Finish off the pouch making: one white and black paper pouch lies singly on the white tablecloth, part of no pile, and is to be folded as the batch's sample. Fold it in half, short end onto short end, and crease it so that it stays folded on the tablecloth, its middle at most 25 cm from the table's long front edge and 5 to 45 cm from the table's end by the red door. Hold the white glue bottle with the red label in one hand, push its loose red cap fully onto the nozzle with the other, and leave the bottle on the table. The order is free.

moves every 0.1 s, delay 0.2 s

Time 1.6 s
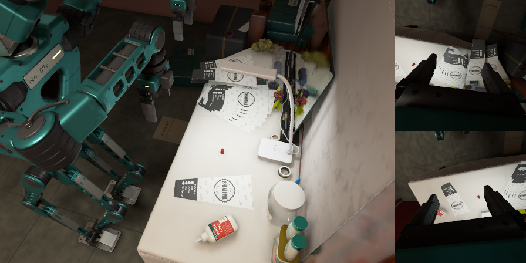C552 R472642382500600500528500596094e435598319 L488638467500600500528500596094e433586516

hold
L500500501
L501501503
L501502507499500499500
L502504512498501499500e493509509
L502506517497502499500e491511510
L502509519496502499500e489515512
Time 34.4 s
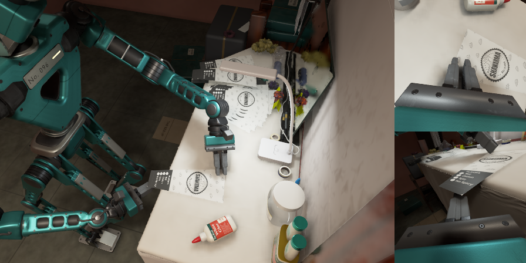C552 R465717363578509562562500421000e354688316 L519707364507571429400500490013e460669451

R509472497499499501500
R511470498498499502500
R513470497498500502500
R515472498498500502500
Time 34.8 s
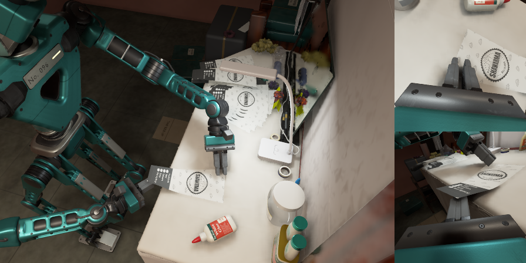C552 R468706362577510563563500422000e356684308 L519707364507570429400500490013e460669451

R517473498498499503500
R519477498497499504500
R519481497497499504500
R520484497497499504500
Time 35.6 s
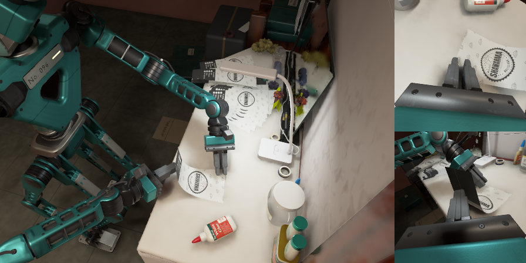C552 R484686360574524563564500424000e385655283 L519707364507570429400500490013e460669451

R531493495494497507500
R532497495493497507500
R532500495493497507500
R532502495493497506500
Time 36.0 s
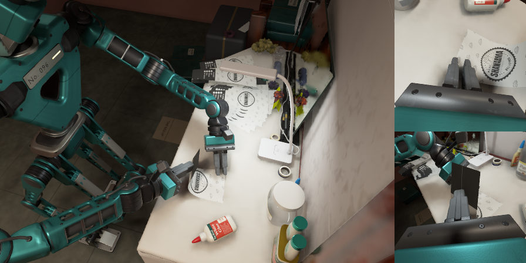C552 R496682358569536563567500426000e402637282 L519707364507570429400500490013e460669451

R531505495493497506500
R530509495493497507500
R529514495493497507500
R526519495494497506500
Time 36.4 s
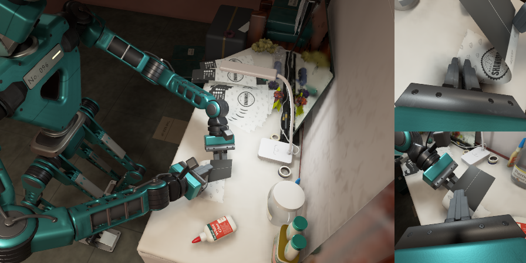C552 R510684356561549562571500430000e415629289 L519707364507570429400500490013e460669451

R520524496495497505500
R514526497495498504500
R509527499496498503500
R505527499497499503500
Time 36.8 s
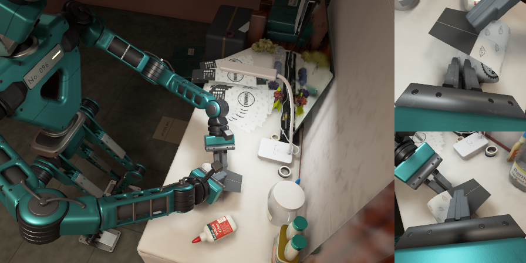C552 R520693354553560560575500433000e425632299 L519707364507570429400500490013e460669451

R503524499498500502500
R502520500499500501500
R501515500
R501509500
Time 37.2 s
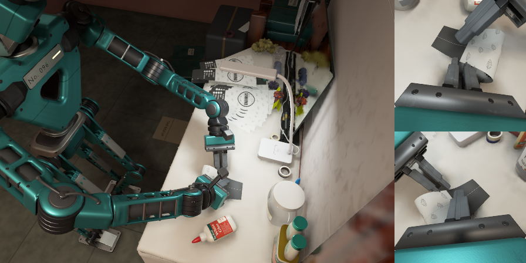C552 R522704354550564558576500435000e429638306 L519707364507570429400500490013e460669451

R500505499
hold
hold
R496503500 L500508501
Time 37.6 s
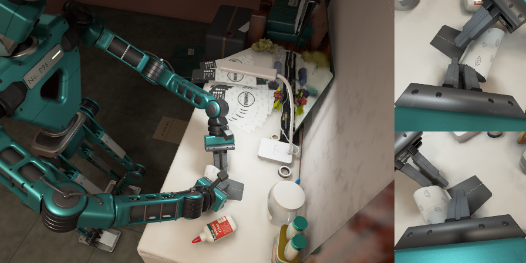C552 R523706354550564558576500435000e430641307 L519707364507570429400500490013e460669451

R493503500
R494503500 L499502502
L498493504
L493480510
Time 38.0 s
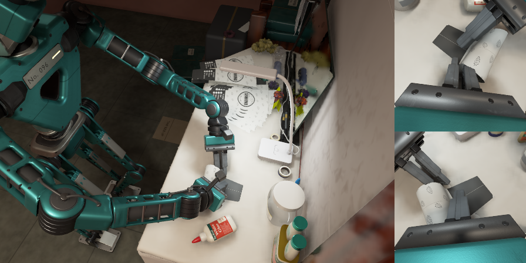C552 R521706354551564558575500434000e429641306 L519706364507570429400500490013e460669451

R498503500 L485470512
L477473499
L472481482
L472495472e497503490
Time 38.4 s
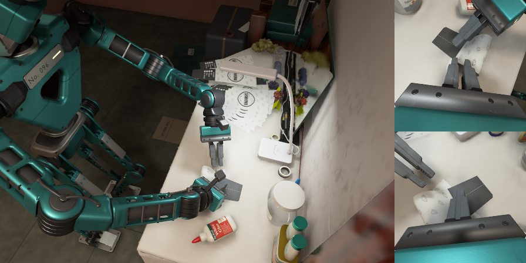C552 R521706354551564558575500434000e428641305 L514697368507571430401500490013e460670458

L478508471e496504486
L485519482500500500500e493507491
L490526495
L494524501
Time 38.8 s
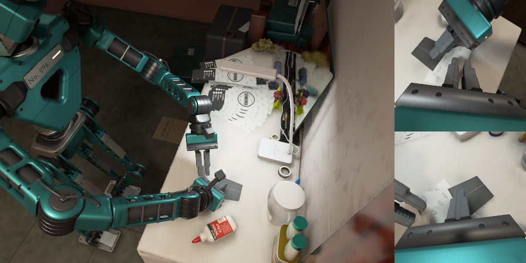C552 R521706354551564558575500434000e428641305 L504697356507571430401500490013e458671455

L497520501
L499514500
L500511501
L500509500
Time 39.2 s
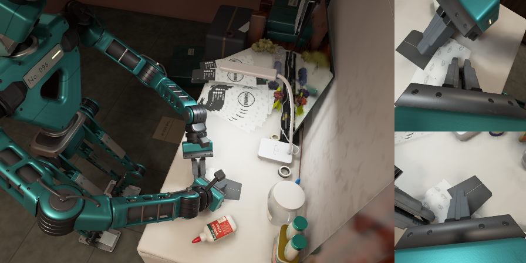C552 R521706354551564558575500434000e428640305 L501705356507571430401500490013e455675454

L501506500
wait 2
R499500500
R500497500
R503498500
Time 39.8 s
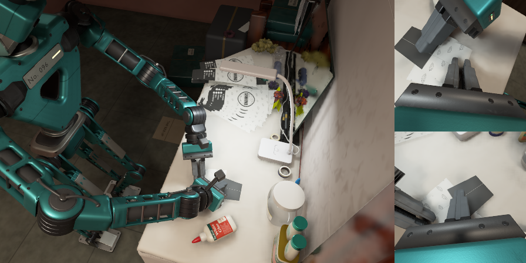C552 R521706354551564558575500434000e428641305 L501706356507570429401500490013e454675454

R506501499
R504504500
R502505500
hold
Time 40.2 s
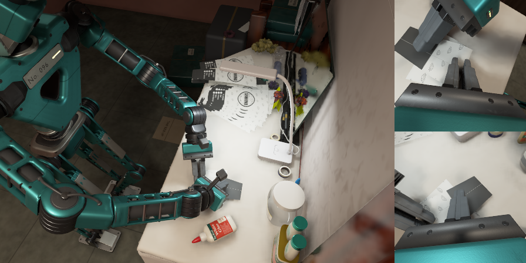C552 R522706354550564558575500434000e429640306 L501706356507570429401500490013e454675454

hold
L500497502
L501487504
L506477509
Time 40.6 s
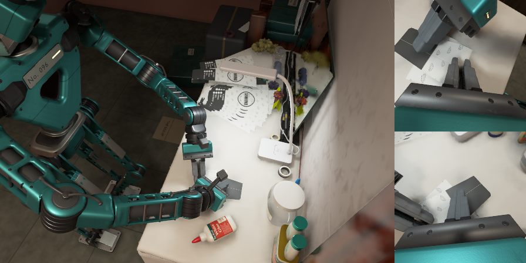C552 R522706354550564558576500435000e429641307 L501706356507571430401500490013e454675454

L512475515
L523486522
L531499523
L536511514
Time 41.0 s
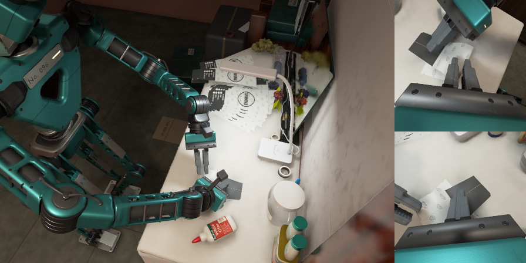C552 R522706354550564558576500435000e429641307 L505697361507571430401500490013e456673457

L535518501
L522520493
L508520490
L502516493
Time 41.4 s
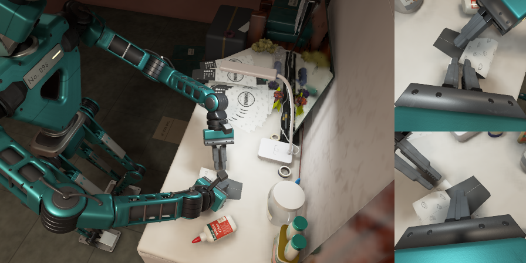C552 R522706354550564558576500434000e429641307 L519703366507571430400499490013e460668455

R499503500 L501511498
R496503501 L500510500
R493503501
R490503502
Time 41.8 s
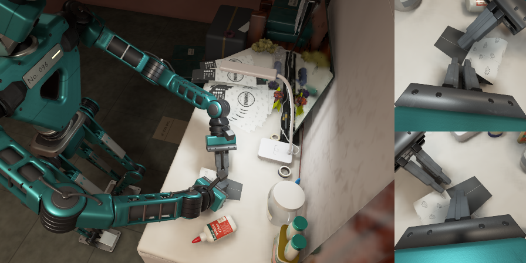C552 R522706354551564558575500434000e429641307 L520707364507570429400500490013e460668450

R487503502
R486503503
R486503503
R486503503
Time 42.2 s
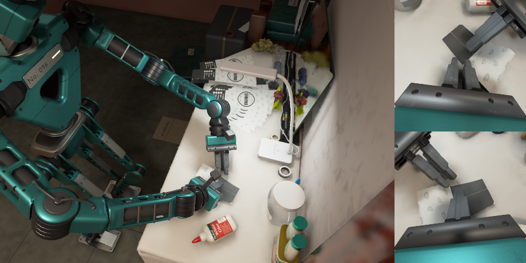C552 R517706355551564558575500434000e427639303 L520707364507570429400500490014e460668450

R486503502
R488503502
R491503501
hold
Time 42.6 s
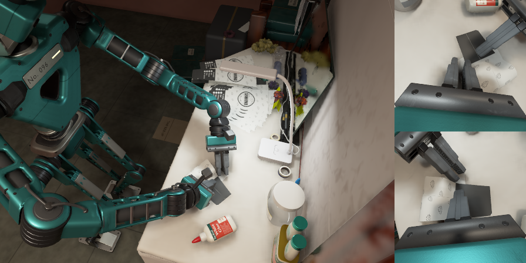C552 R511706356551564558575500434000e424637299 L520707364507570429400500490014e460668450

hold
hold
L499507501503499493500
L499503500503499488500e496507514
R502503498 L499503500502500491500
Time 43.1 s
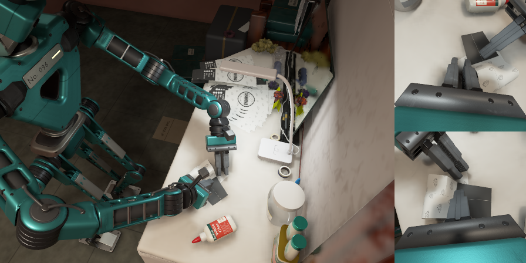C552 R510706356551564558575500434000e423636298 L520707364507570429400500490014e460668450

R506503496
R510503495
R513503494
R514503495
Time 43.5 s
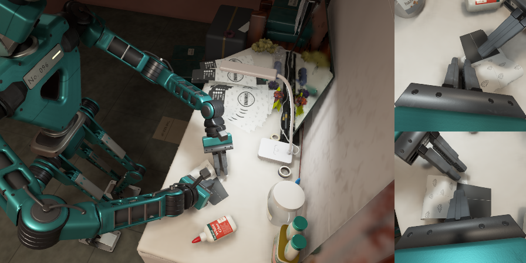C552 R511706356550564558576500435000e424637298 L520706363515570431401512490013e459670454

R514503496
R512503498
R509503499
hold
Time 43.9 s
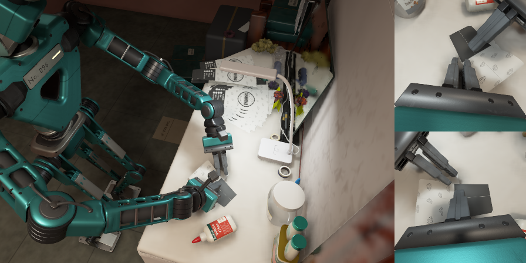C552 R517706354550564558576500435000e426640302 L520706363516570431401512490013e459670454

hold
R501503499
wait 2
L500498503501502502500
L500492506501504504500
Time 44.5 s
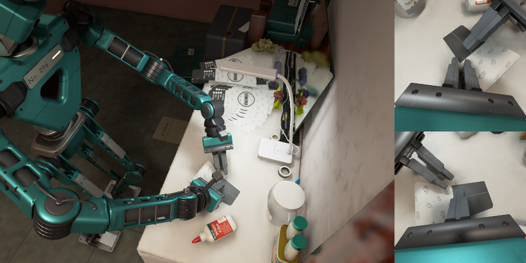C552 R519706354550564558576500435000e427640304 L520706363516570431401512490013e459670454

L500488508500507506500
L497488509500512508500
L494488508500515506500
L491488506500516504500
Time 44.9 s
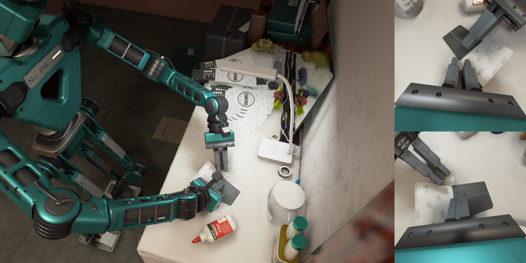C552 R519706354550564558576500435000e427640304 L520703366507571430400506496013e461667454

L490489504500516502500
L488490502500516501500
L482492497500515501500
L476494490500513500500
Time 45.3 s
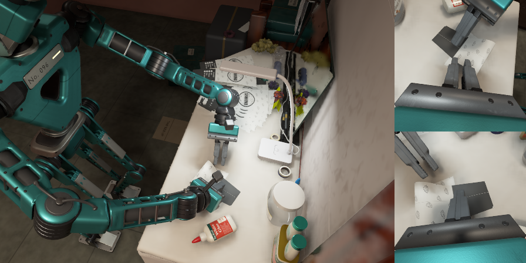C552 R519706354550564558576500435000e427640304 L516698369486571431402500520013e465661451

L473502484500507500500
L473511483
L481519491
L490523499500500500500
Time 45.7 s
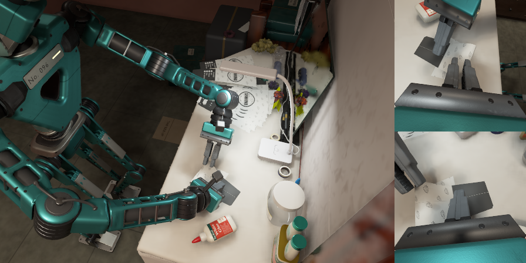C552 R519706354550564558576500435000e427640304 L506696365474571435407500537013e465661448

L496521503
L498519503
L499513501
L499509501
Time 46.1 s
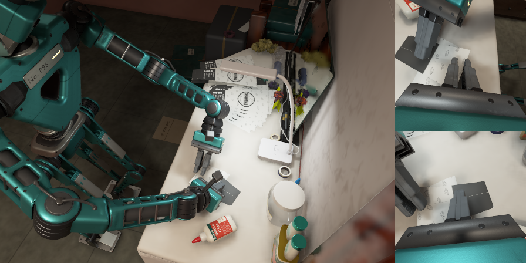C552 R519706354550564558576500435000e427640304 L500704363473571435407499538013e461667449

hold
hold
R502503500 L500506500501497501500
R504503502499501500500 L500506500501493501500
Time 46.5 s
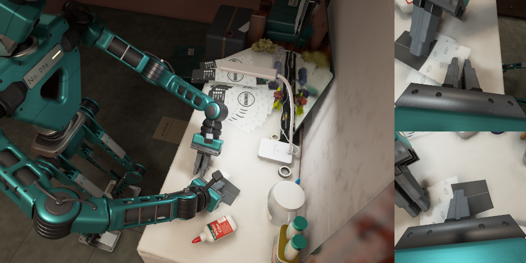C552 R519706354550564558576500435000e427641304 L500706363474571434407500537013e461668449

R505503504 L500506499501489500500e495507512
R506503506499501500500 L500506499501487500500
R507503508500502500500 L500506499501486501500
R507503510500502500500 L499506499501485501500
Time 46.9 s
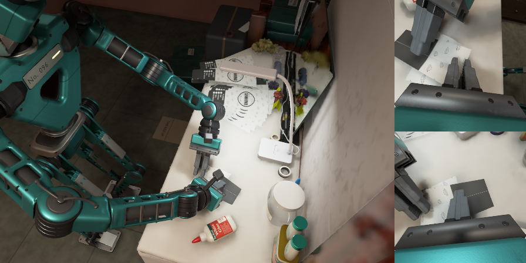C552 R520706355551564558575500434000e428640305 L501706363480571432404501528013e459670452

R506503511 L499506500501486501500
R505503511499501500500 L499506500501487501500
R504503510 L499506500501488501500
R503502509500501500500 L499506500501491501500
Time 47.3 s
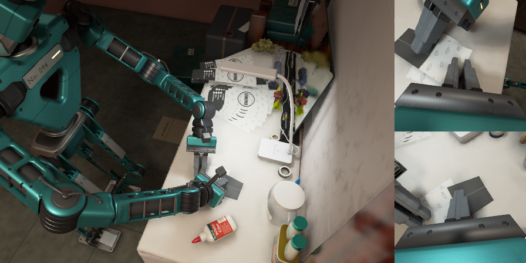C552 R522706357552564557574500432000e430640307 L501706362495571430400501507013e456673457

R502499505 L499506500501495501500
R501496502
R504498501
R506501499
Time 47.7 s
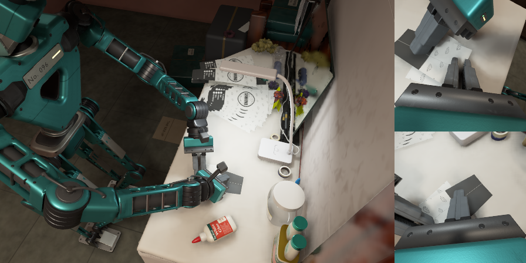C552 R523706360553564556573500431000e431639309 L501706362505571429400501494013e454676459

R504504499
R502504499
R500504500
R500503500
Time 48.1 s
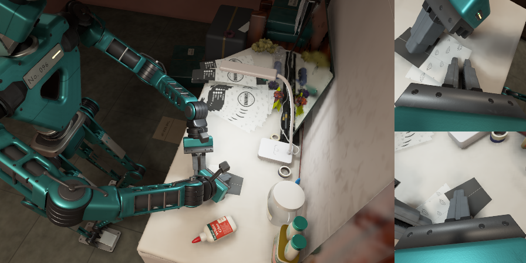C552 R525706360553564556573500431000e432640310 L501706362505571429400501494013e454676459

hold
hold
L499495502499501502500
L501485505497503502500
L509478510494506501500
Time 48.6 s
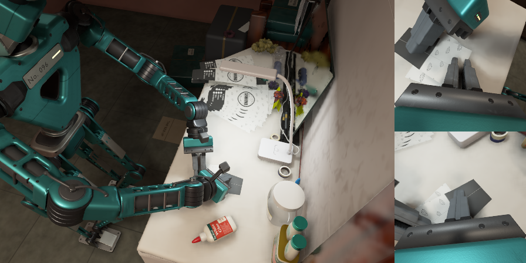C552 R525706360553564556573500431000e432641310 L501706362505571429400501494014e454676459

L516478514490508501500
L523486518488510501500
L528496519487510501500
L530506511490508500500
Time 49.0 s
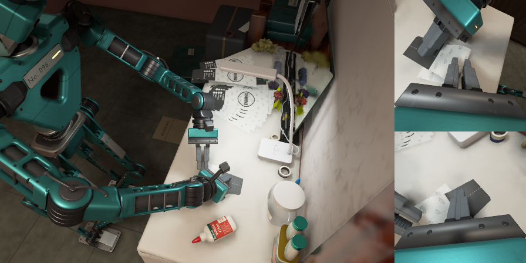C552 R525706360553564556573500431000e432641310 L504698366498564423400499502013e455674461

L531514501494505500500
L525517494497502500500
L512521491
L503521492
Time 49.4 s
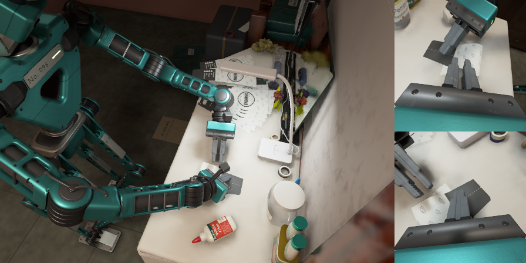C552 R525706360553564556572500431000e432641310 L517700371487551415401499514013e461668454

L501517496
L501512499
hold
hold
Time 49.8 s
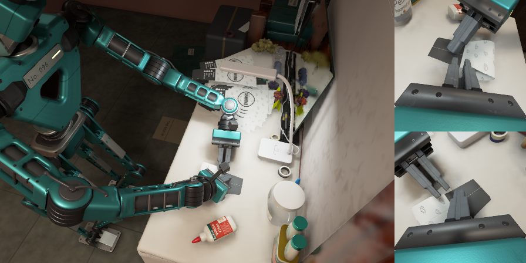C552 R525706360553564556572500431000e432641310 L520706368487550414401500515013e463664446

R497503500500502501500
R493502501500503501500
R489502501500504501500
R487502500500505501500
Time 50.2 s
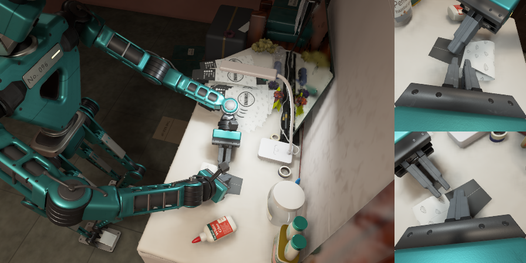C552 R524706360554564555571500430000e431640310 L521706368487549414401500515013e463663445

R489502500500505500500
R492502500500504500500
hold
hold
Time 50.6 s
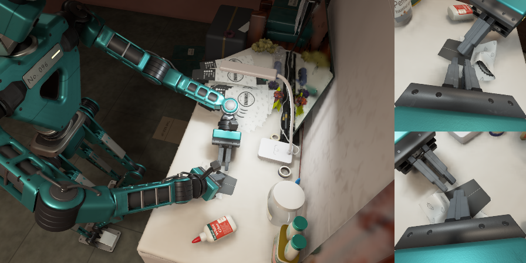C552 R519706361558564551566499425000e430634306 L521706368487549414401500515013e463663445

hold
R497503501500496501500
R493503503500492501500
R490502504500492501500
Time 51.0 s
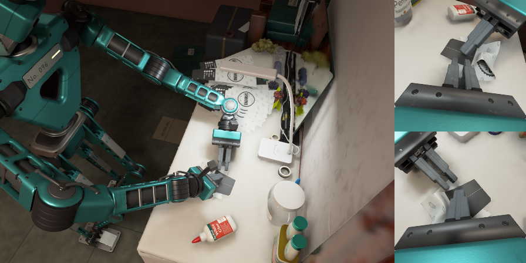C552 R518706361559564550565499424000e430633305 L521706367487549414401500515013e463663445

R488502505500493501500
R489502505
R493503503500498500500
R496503501
